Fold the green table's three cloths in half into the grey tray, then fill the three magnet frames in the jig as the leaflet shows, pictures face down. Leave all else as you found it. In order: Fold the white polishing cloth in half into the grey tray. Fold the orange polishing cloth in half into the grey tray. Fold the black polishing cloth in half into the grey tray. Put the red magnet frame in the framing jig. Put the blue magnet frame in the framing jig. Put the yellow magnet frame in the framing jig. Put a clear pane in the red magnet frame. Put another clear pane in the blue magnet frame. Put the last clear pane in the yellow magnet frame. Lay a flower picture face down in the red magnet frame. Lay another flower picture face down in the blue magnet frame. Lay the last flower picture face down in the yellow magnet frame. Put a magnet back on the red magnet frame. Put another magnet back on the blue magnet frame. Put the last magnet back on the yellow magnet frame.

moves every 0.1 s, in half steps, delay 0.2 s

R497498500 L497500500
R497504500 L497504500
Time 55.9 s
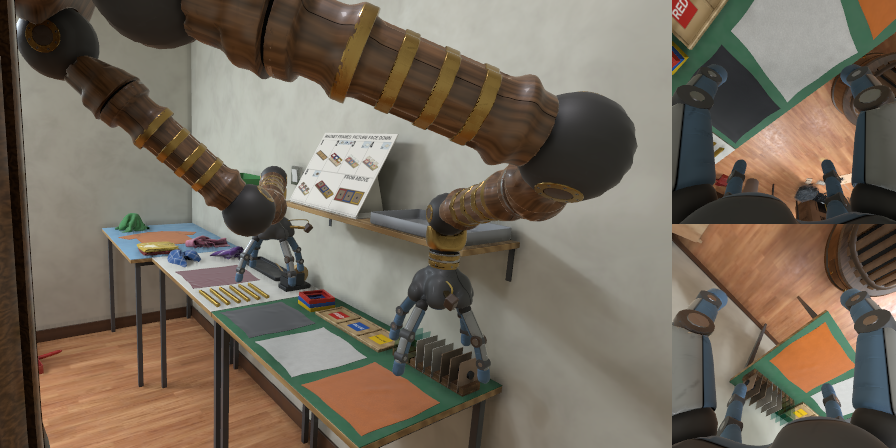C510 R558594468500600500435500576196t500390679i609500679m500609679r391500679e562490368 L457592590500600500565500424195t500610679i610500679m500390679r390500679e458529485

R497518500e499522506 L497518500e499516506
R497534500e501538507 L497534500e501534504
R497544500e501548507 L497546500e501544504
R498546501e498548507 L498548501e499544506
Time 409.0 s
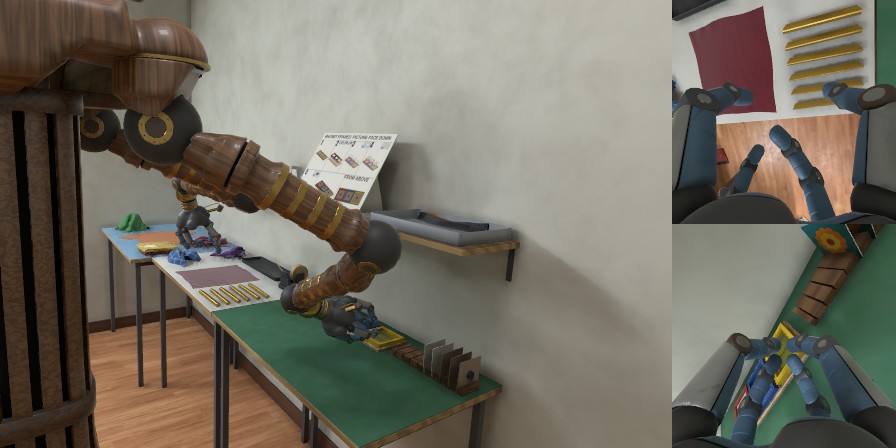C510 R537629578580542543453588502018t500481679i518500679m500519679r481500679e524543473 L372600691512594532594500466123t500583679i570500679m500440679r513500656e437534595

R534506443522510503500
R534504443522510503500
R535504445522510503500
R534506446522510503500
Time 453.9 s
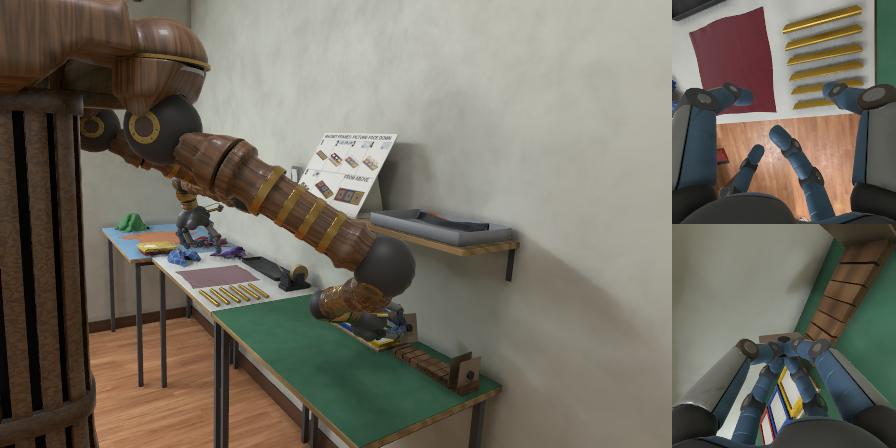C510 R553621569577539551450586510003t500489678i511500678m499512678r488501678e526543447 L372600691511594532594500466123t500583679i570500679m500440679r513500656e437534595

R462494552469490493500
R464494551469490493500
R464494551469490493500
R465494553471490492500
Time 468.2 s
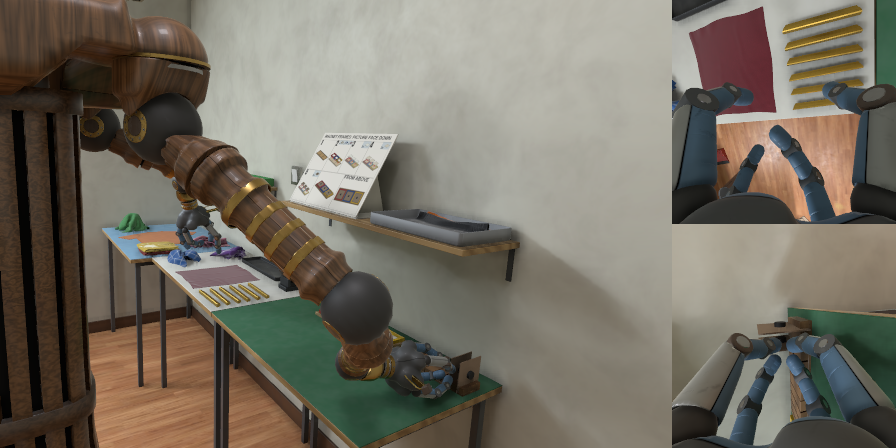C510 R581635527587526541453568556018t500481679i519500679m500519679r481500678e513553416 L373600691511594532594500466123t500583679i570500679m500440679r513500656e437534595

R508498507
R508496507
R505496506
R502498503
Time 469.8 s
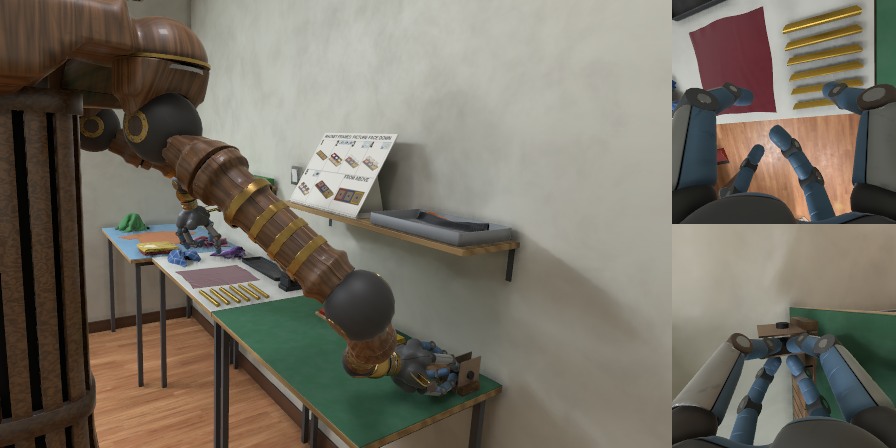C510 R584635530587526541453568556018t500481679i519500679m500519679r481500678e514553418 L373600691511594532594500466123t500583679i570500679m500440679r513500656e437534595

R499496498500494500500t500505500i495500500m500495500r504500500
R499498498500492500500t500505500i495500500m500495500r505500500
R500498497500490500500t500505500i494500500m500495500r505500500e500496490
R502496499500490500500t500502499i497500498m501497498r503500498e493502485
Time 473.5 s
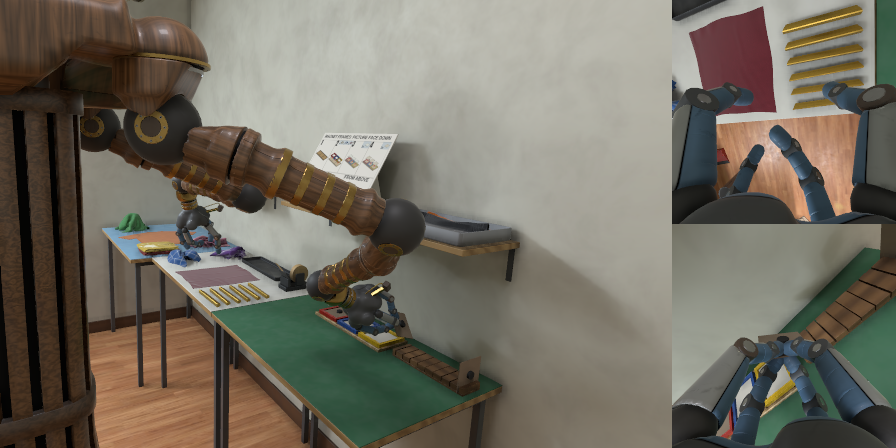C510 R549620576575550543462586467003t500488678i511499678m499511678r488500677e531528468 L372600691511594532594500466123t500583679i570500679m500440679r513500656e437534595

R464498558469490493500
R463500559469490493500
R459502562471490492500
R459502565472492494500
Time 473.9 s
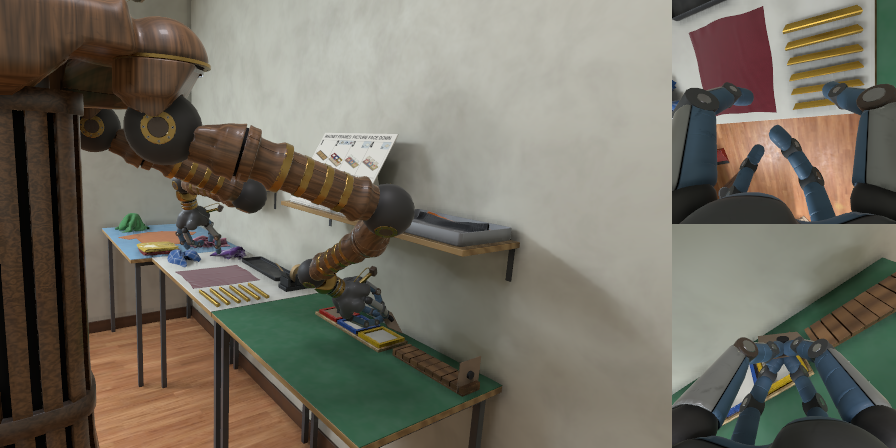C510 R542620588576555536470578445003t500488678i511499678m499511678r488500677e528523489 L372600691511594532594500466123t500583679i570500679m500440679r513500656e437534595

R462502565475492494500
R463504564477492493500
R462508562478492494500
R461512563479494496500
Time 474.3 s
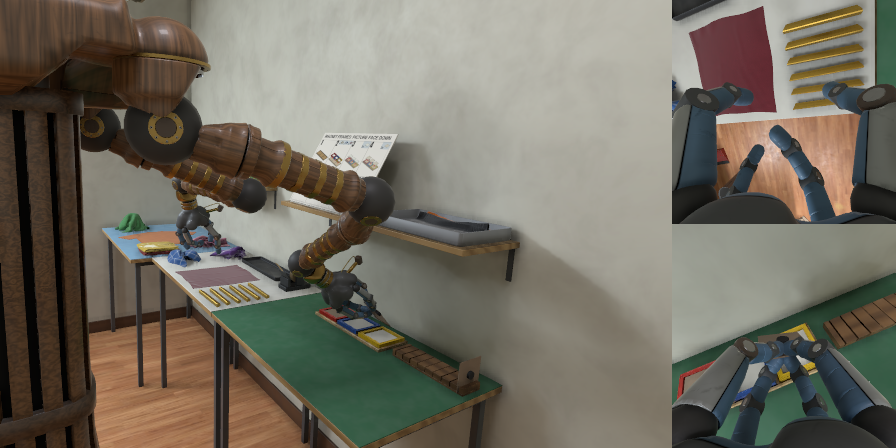C510 R533622603577557529478566428003t500488678i511499678m499511678r488500677e518523508 L372601691511594532594500466123t500583679i570500679m500440679r513500656e437534595

R464514561481494495500i485503490m504486491r513495492
R469516552485494497500
R476516541490496497500
R484516528e462514532
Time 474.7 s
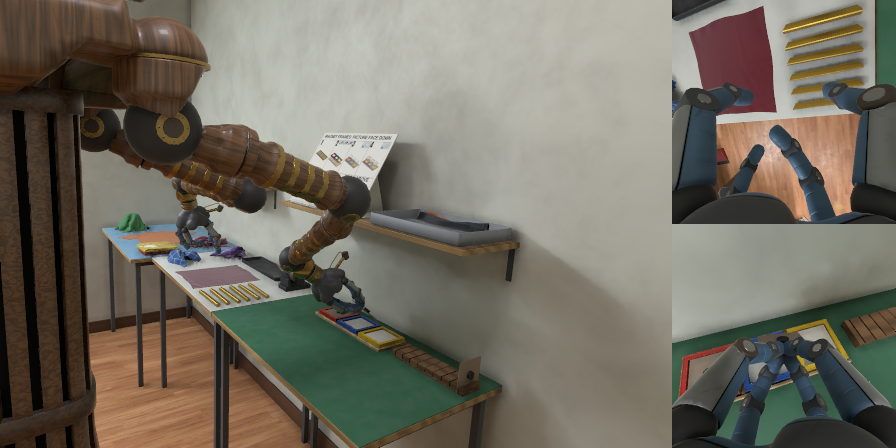C510 R525625617578558524484554418003t500488678i511499678m499511678r488500677e506525523 L372601691511594532594500466123t500583679i570500679m500440679r513500656e437534595

R489514516500498500500e475508520
R496506505500498500500
hold
hold
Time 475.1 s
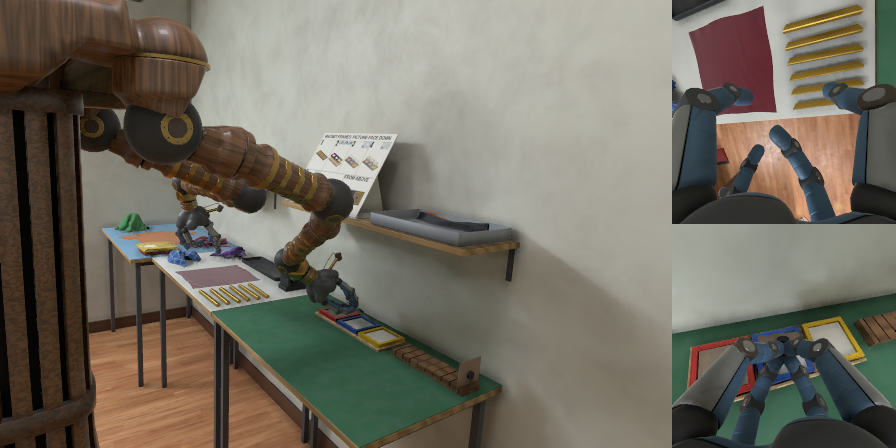C510 R522629623578559523486552416003t500488678i511499678m499511677r488500677e500527528 L372600691512594532594500466123t500583679i570500679m500440679r513500656e437534595

hold
hold
hold
hold
R502498496
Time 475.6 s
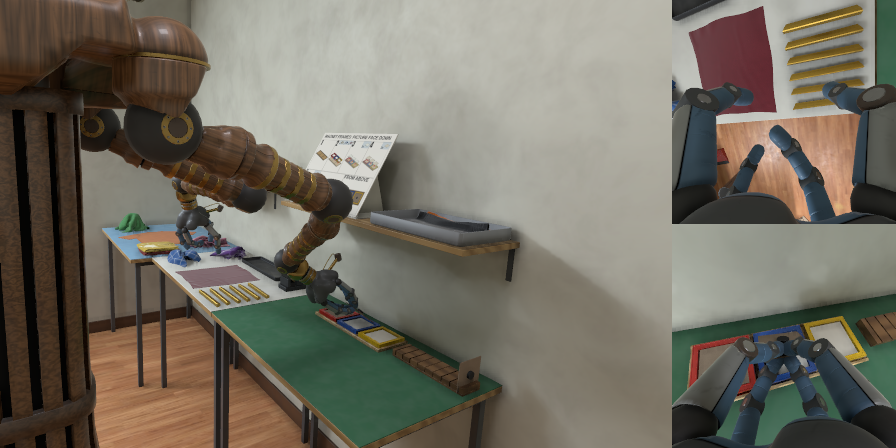C510 R522629623578559523486552415003t500488678i511499678m499511677r488500677e500527528 L372601691512594532594500466123t500583679i570500679m500440679r513500656e437534595

Ri485504491r513494492
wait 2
R500500497
R500502497
R500502497
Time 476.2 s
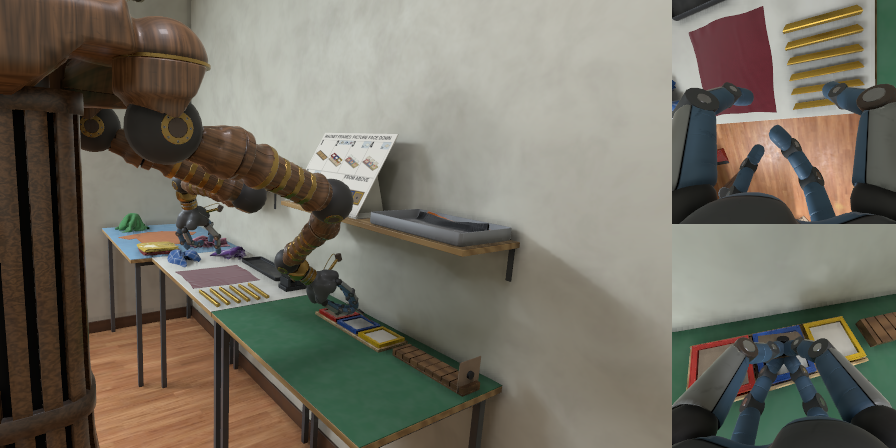C510 R523629623578559523486552415003t500488678i511499678m499511677r488500677e500527528 L372601691512594532594500466123t500583679i570500679m500440679r513500656e437534595

R499502498
R499502498
R500502497
R500502497
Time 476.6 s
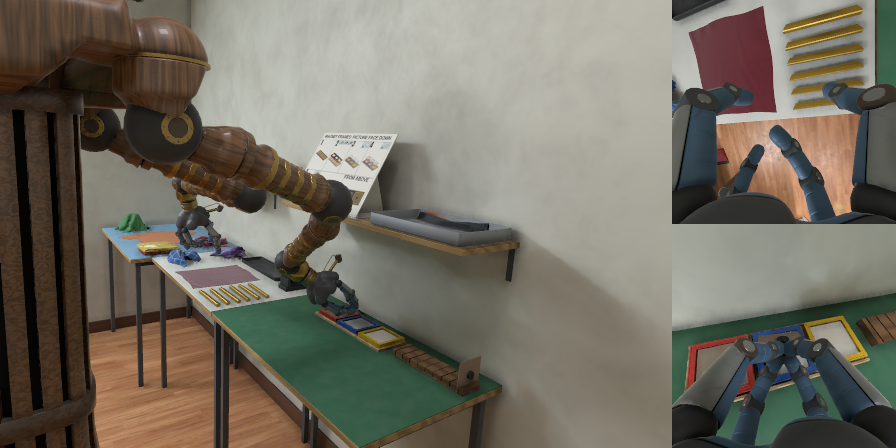C510 R523630623578559523486552415003t500488678i511499678m499511677r488500677e500528528 L372601691512594532594500466123t500583679i570500679m500440679r513500656e437534595

R499502496
hold
hold
R502498496t500512493m505486492r512493493
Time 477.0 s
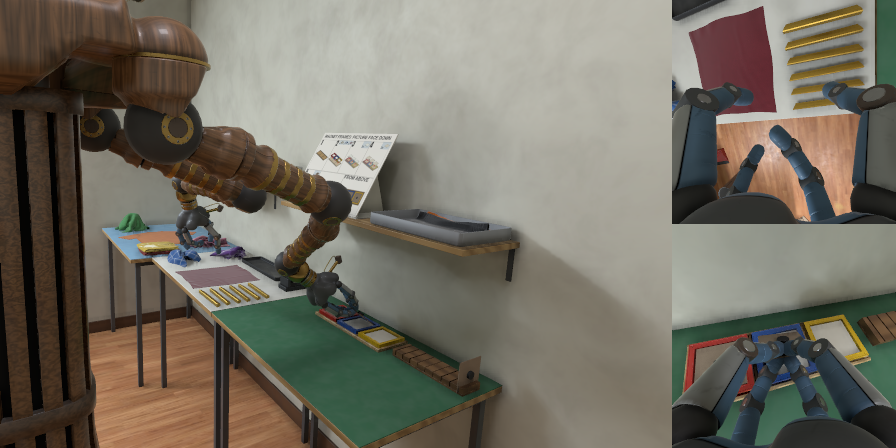C510 R523631622578559523486552415003t500488678i511499678m499511677r488500677e500528528 L372601691512594532594500466123t500583679i570500679m500440679r513500656e437534595

hold
R501500494500498500500
R501500494497496500500
R499500496496496498500
R500500497498496497500
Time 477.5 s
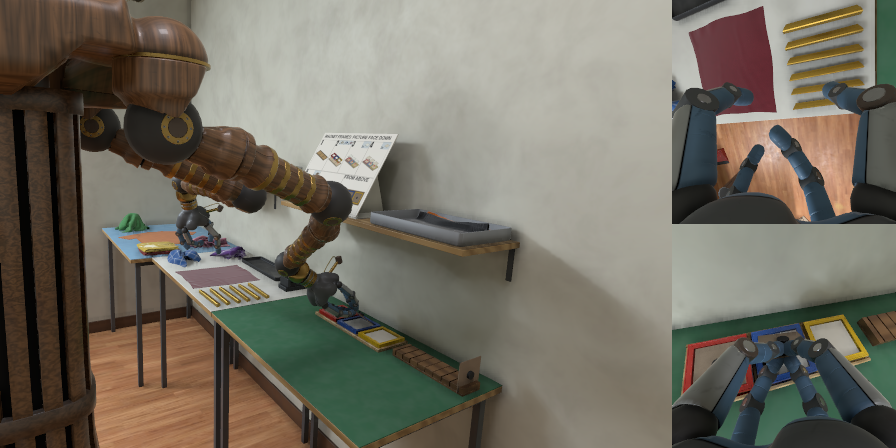C510 R523631622578559523487551415003t500488678i511499678m499511678r488500677e500528527 L372601691512594532594500466123t500583679i570500679m500440679r513500656e437534595

R500500497498494497500
R503500498496494498500
R503500498496496498500
R503500500499498498500
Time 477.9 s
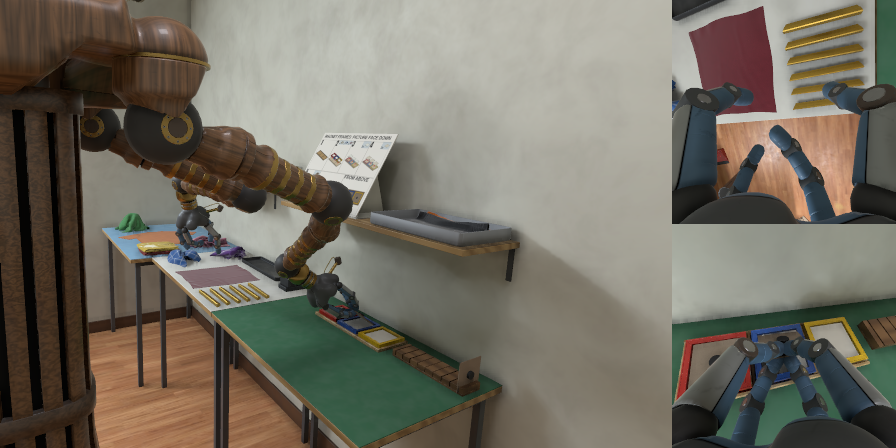C510 R523632622578558525491549413003t500488678i511499678m499511678r488500677e500528527 L372601691512594532594500466123t500583679i570500679m500440679r513500656e437534595

R503498500
R503498500500498500500
hold
hold
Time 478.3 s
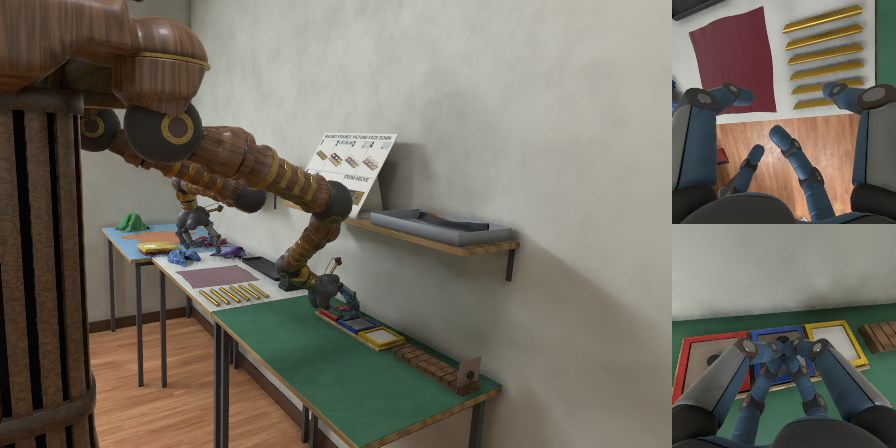C510 R524632622578558525493548412003t500488678i511499678m499511678r488500677e500528527 L372601691512594532594500466123t500583679i570500679m500440679r513500656e437534595

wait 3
R500498497t500506497i492502496m503493496r506496497
Rt500501500i499500500m500499500r501500500
R501498494t500499500i501500500m500501500r499500500
R501498494t500499499i501500499m500502499r498500499
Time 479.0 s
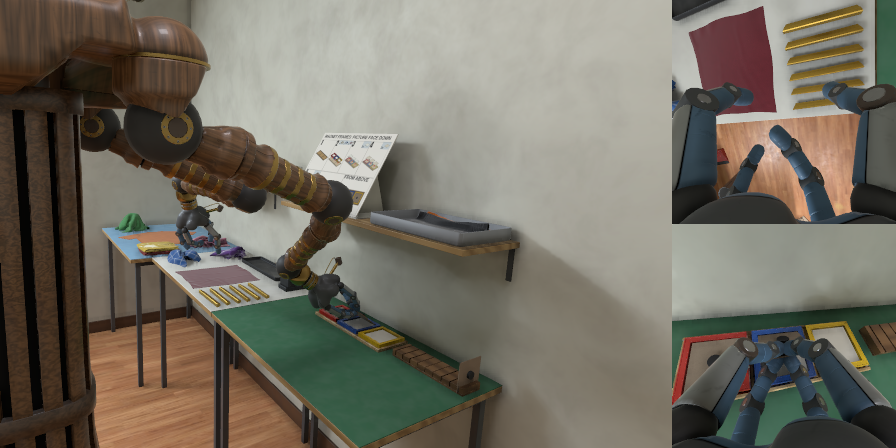C510 R524632623578558526494548412004t500488678i512499678m499511678r487500678e500528527 L372601691512594532594500466123t500583679i570500679m500440679r513500656e437534595

R501496494t500498499i502500499m501502499r498499499
Rt500498499i503501499m501502499r498499499
R498496494t500497500i503501500m501503500r497499500
R495494494t500498500
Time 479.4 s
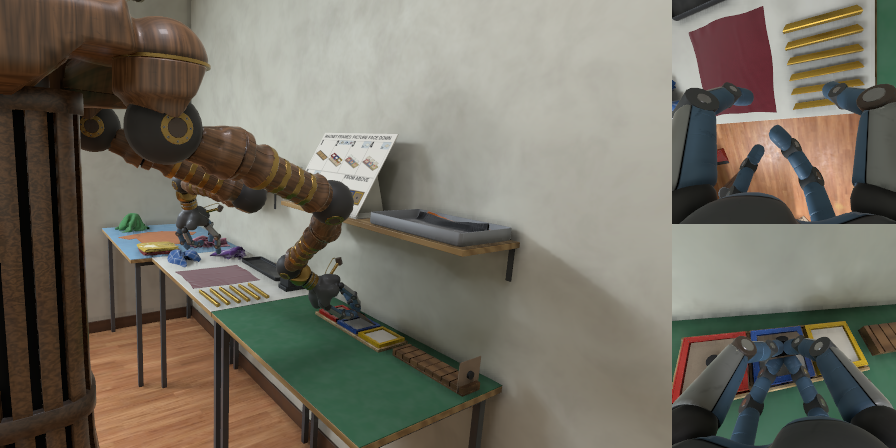C510 R524632622578558526494548412009t500485678i514499678m499514677r485500677e501527527 L372601691512594532594500466123t500583679i570500679m500440679r513500656e437534595

R492492493t500499500m500501500r499500500
R491492492
R491494492
R493498491
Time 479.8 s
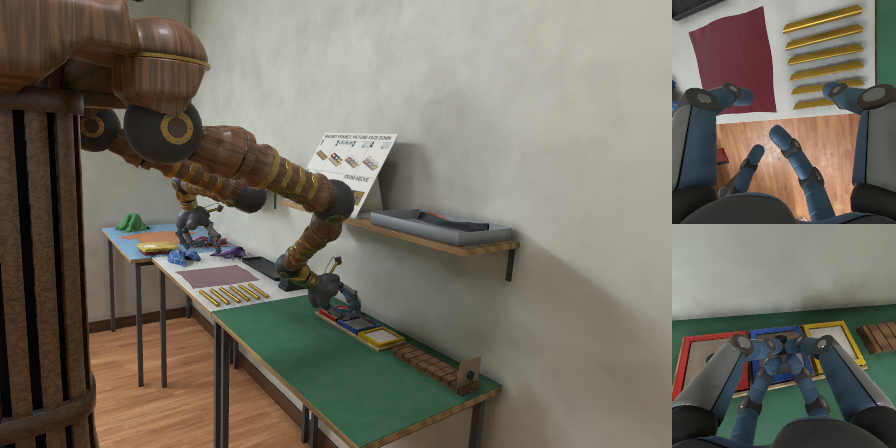C510 R523631621577558526494548412013t500483678i516500678m500516677r483500677e502527526 L372601691512594532594500466123t500583679i570500679m500440679r513500656e437534595

R492502493
R492506493
R495506494
R495506494
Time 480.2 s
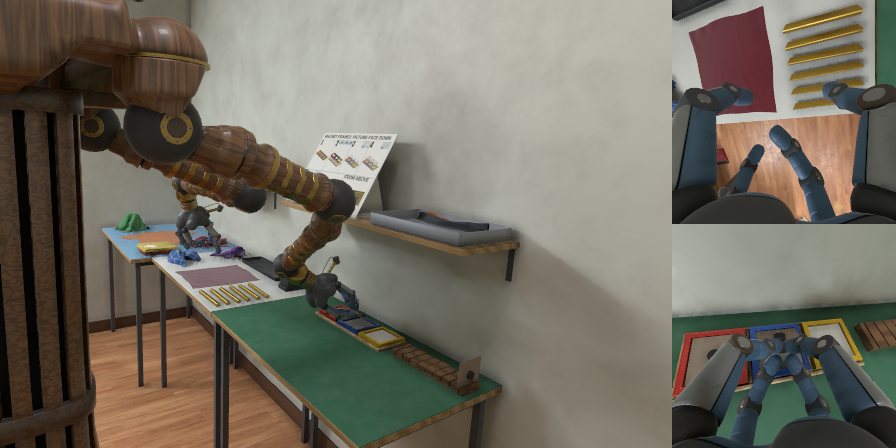C510 R521631620578558526494548412013t500483678i516500678m500516677r483500677e502527526 L372601691512594532594500466123t500583679i570500679m500440679r513500656e437534595

R496508495
R496508495
R496508495
R496508495
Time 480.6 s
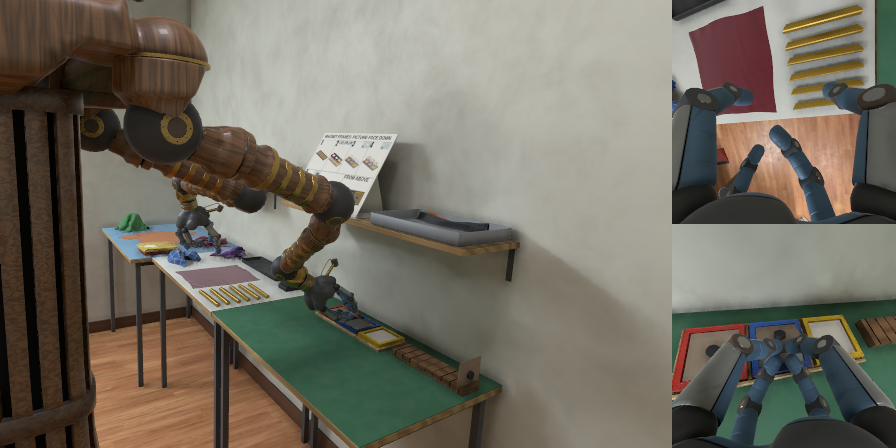C510 R520633619578558526494548412013t500483678i516500678m500516677r483500677e501529526 L372601691512594532594500466123t500583679i570500679m500440679r513500656e437534595

R498508494
R498508494
R496506495
R495504494
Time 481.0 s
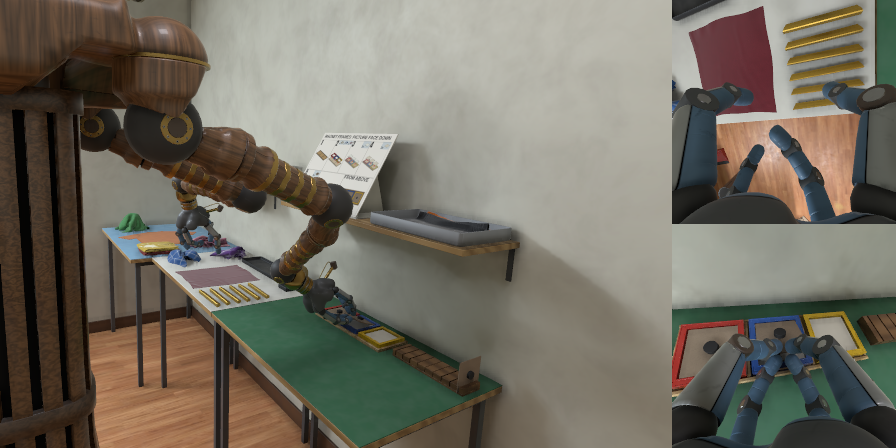C510 R520635619578558526494548412013t500483678i516500678m500516677r483500677e500530526 L372601691512594532594500466123t500583679i570500679m500440679r513500656e437534595

R494502492
R493498491
R491496492
R494496492m500501500
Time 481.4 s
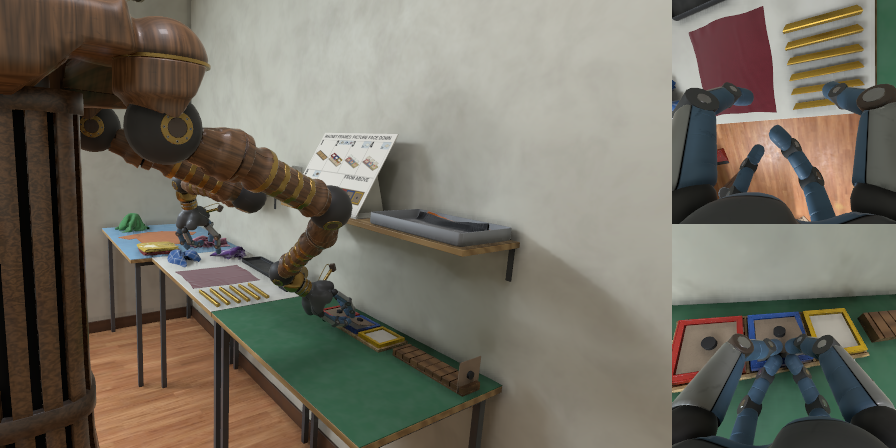C510 R519637618577558526494548412013t500483678i516500678m500516677r483500677e500531526 L372601691512594532594500466123t500583679i570500679m500440679r513500656e437534595

R495496494t500499501i501500501m500502501r500500501
Rt500498501i502500501r499500501
Rr499500501
R499498498m500501501r499500501
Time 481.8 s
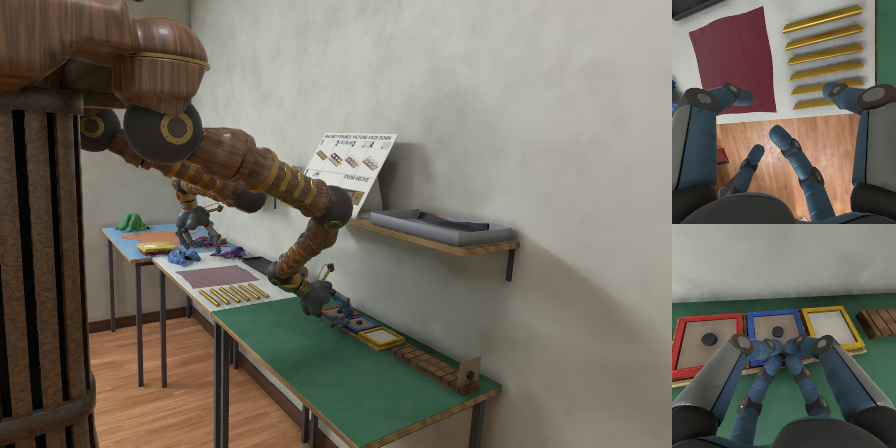C510 R517636617578558526494548412015t500483678i517500678m500517678r482500678e501531526 L372601691512594532594500466123t500583679i570500679m500440679r513500656e437534595

hold
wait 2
R500492490
R501486482503502500500
R506482472508504501500
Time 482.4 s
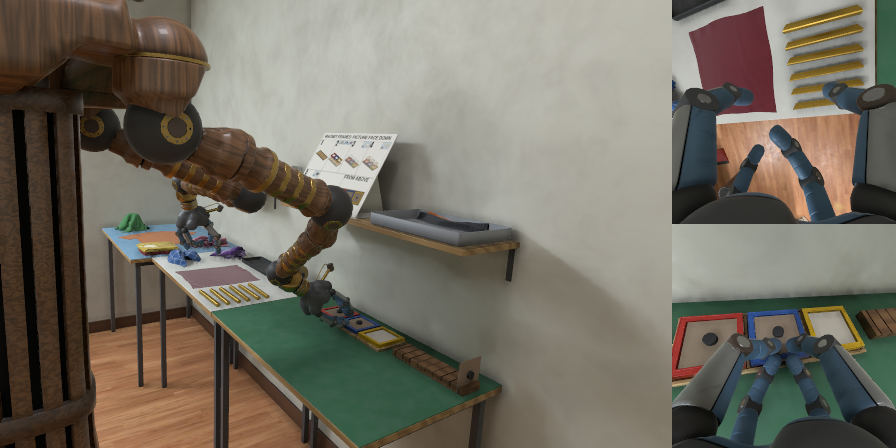C510 R517636617578558526494548412018t500482679i518500679m500519679r481500679e501530525 L372601691512594532594500466123t500583679i570500679m500440679r513500656e437534595

R512482460512504503500
R522482450519506505500e546490454
R527484444523508507500
R530488441526510508500
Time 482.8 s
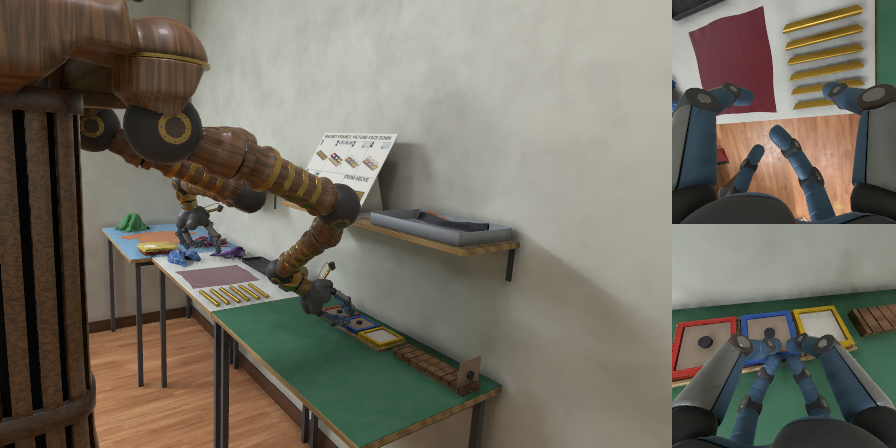C510 R519632610577557528491554416018t500481679i518500679m500519679r481500679e509528518 L372601691512594532594500466123t500583679i570500679m500440679r513500656e437534595

R532490440526510508500
R533492441526510508500
R534494443529510508500
R536496442529510508500
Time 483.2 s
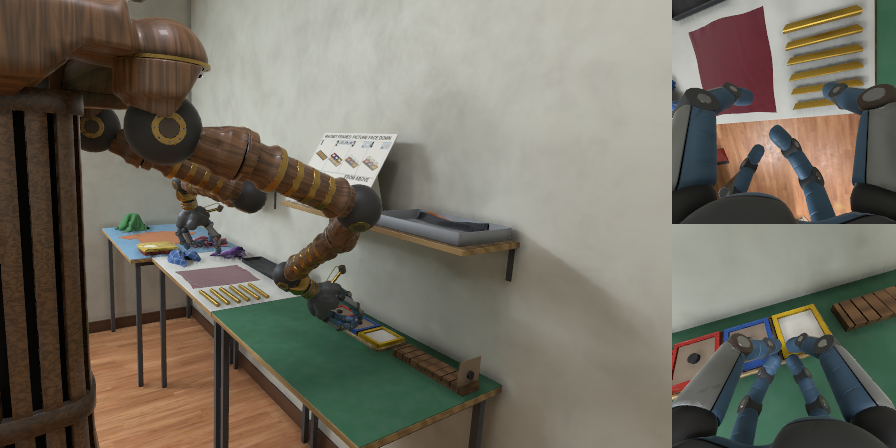C510 R526630598576556534481568429018t500481679i518500679m500519679r481500679e520528502 L372600691512594532594500466123t500583679i570500679m500440679r513500656e437534595

R535496440528510506500
R536496442528510506500
R534498443526510508500
R533498441526508508500e516508427
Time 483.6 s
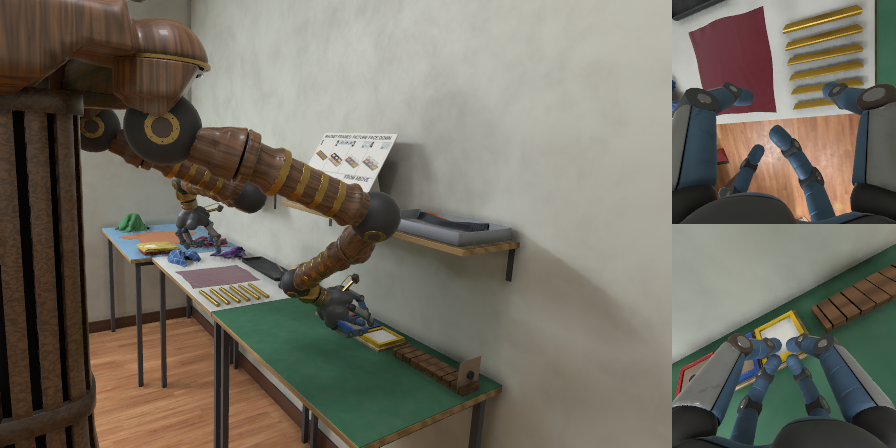C510 R534629585575552540472580448018t500481679i518500679m500519679r481500679e526530484 L372600691512594532594500466123t500583679i570500679m500440679r513500656e437534595

R534498443526508508500
R536500442525508506500
R536502442525510506500
R534500443525510506500
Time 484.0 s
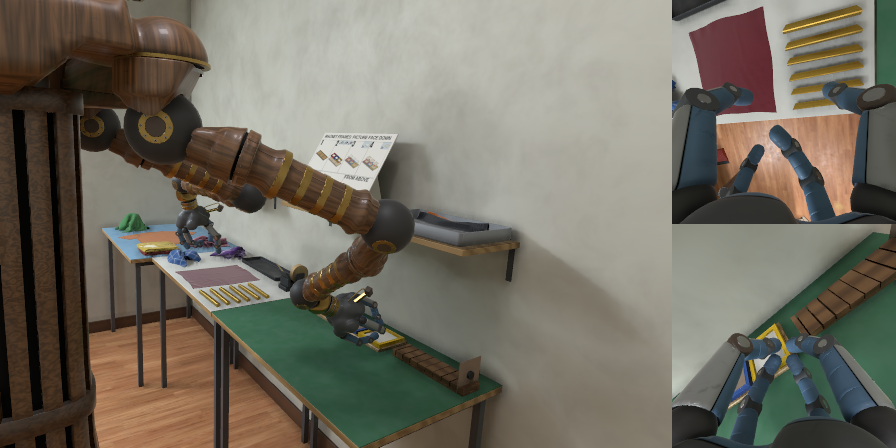C510 R542629573575549545463587467018t500481679i518500679m500519679r481500679e530532467 L372600691512594532594500466123t500583679i570500679m500440679r513500656e437534595

R534500443525508506500
R534502443525508506500e493520419
R533504444523508507500e481536404
R533504444523508507500e476536407
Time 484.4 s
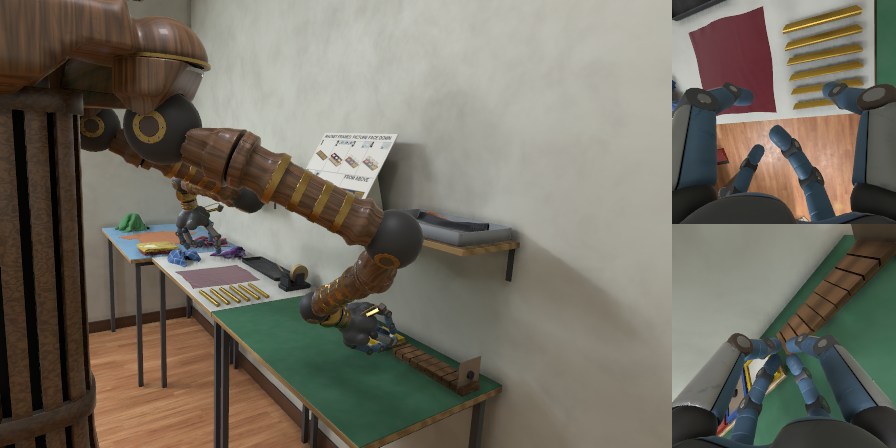C510 R550629561576544548457589486018t500481679i518500679m500519679r481500679e530535449 L372600691512594532594500466123t500583679i570500679m500440679r513500656e437534595

R534502443525508506500
R534502443524508504500
R534504443522508506500
R533506444522508506500
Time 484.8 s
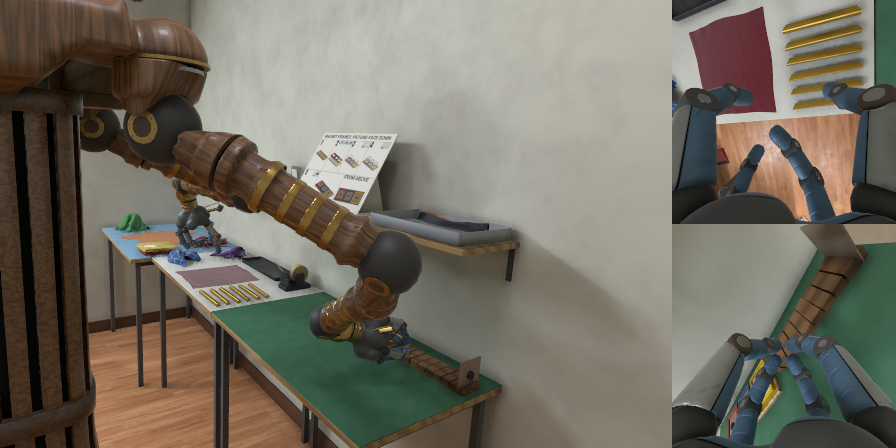C510 R557630549577539551452588505018t500481679i518500679m500519679r481500679e525541430 L372600691512594532594500466123t500583679i570500679m500440679r513500656e437534595

R533506444522506506500e464524431
R534506443522506506500e451536424
R534504443522508506500e454530434
R534504446522508506500e465518451
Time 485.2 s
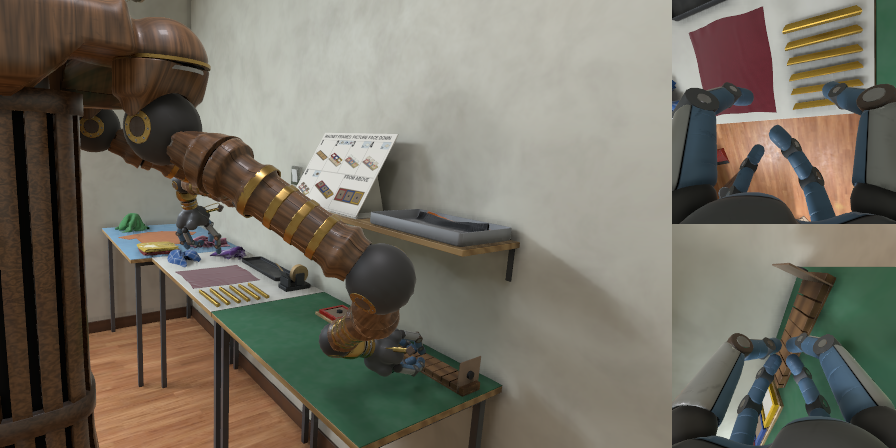C510 R564631538578535552449583521018t500481679i518500679m500519679r481500679e520544419 L373600691511594532594500466123t500583679i570500679m500440679r513500656e437534595

R535504447522508506500e471512459
R535506447522508506500e472514464
R536506449522508506500e474512470
R537506466516506505500e485510487
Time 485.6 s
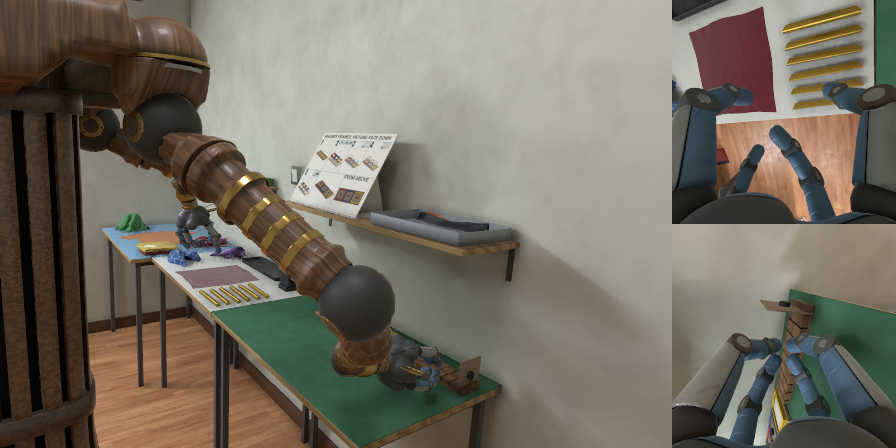C510 R573633525580529553447575539018t500481679i518500679m500519679r481500679e510549403 L372600691511594532594500466123t500583679i570500679m500440679r513500656e437534595

R536508485510502503500
R527506499
R519502508
R513498510500502500500
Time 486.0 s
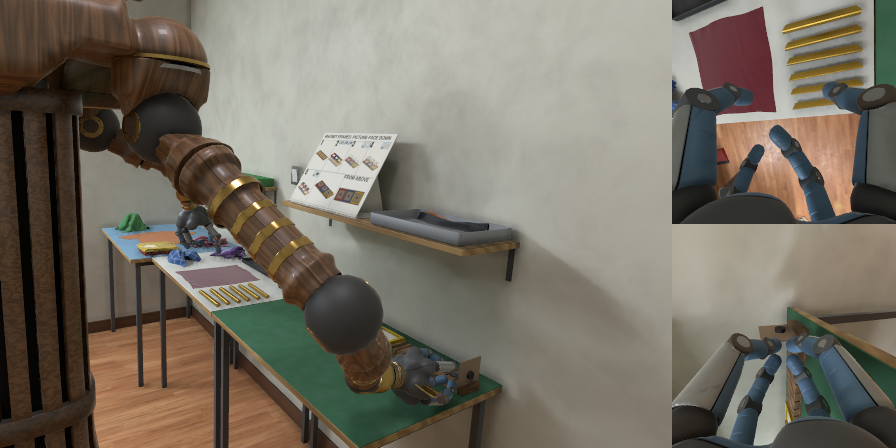C510 R581634518581526553446568549018t500481679i518500679m500519679r481500679e508550401 L372600691511594532594500466123t500583679i570500679m500440679r513500656e437534595

R513496510
R510496510
R510498510
R509498508
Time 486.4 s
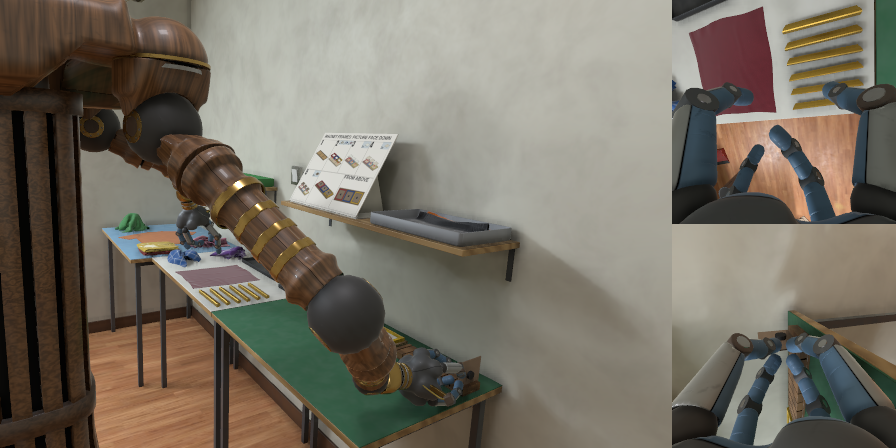C510 R585635520581526553446568549018t500481679i518500679m500519679r481500679e509551404 L373600691511594532594500466123t500583679i570500679m500440679r513500656e437534595

R511496507
R508496507
R504498505
R501498504
